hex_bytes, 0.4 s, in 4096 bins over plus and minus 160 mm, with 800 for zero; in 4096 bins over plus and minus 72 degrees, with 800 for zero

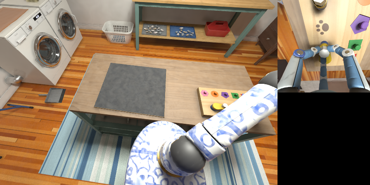R 674 687 310, 0 100 0, 64 0 77, 22, tips 0 -18 146, 19 8 146, -17 8 146. Base. Camera 777, 0 85 52, 100 0 0

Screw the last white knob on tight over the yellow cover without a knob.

8078038097FC803D20F278008008007F8816808800800800800800800
